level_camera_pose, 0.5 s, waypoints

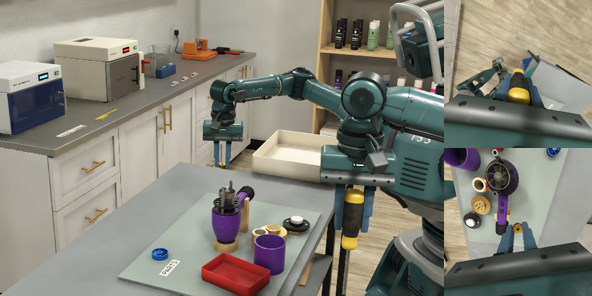R 11 576 1509, 0 100 1, -100 0 2, 18. L 214 407 811, 0 100 -1, -99 0 16, 29. Base. Camera 1622, 1 33 94, 100 -2 0
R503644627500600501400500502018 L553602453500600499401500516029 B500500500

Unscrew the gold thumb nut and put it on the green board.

R501646637500600500441500581000 L553602453500600499401500516001
